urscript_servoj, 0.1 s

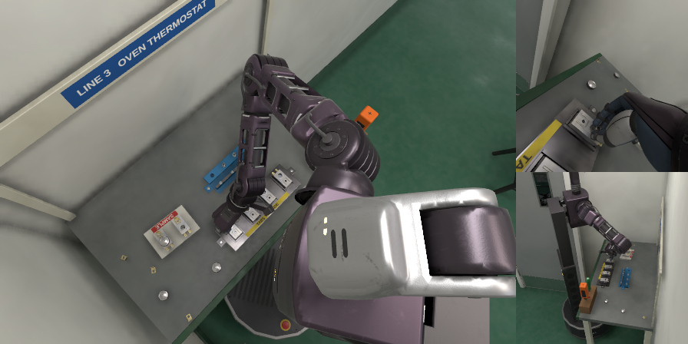R joints 51 49 -125 118 -12 -36 67, 243 -92 868, -3 -4 -100, 51 86 -5, 5, tips 13 30 105, 20 47 105, 6 48 106, -8 35 50, -18 34 45. Torso joints 854. Base. Camera 186 53 1824, 1 -32 -95, -97 -23 6
servoj([0.8877, 0.8532, -2.1798, 2.0605, -0.2133, -0.6197, 1.1675])
rq_move(240)
set_thumb([0.013, 0.030, 0.105])
set_index([0.020, 0.047, 0.105])
set_middle([0.006, 0.048, 0.106])
set_ring([-0.008, 0.035, 0.050])
set_little([-0.018, 0.034, 0.045])
set_torso([0.854])
set_base([0.000, 0.000, 0.0000])

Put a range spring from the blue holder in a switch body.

servoj([0.8871, 0.8525, -2.1798, 2.0588, -0.2134, -0.6199, 1.1677])
rq_move(255)
set_thumb([0.013, 0.036, 0.103])
set_index([0.020, 0.045, 0.104])
set_middle([0.006, 0.045, 0.105])
set_little([-0.018, 0.034, 0.046])
set_base([0.000, 0.000, 0.0001])
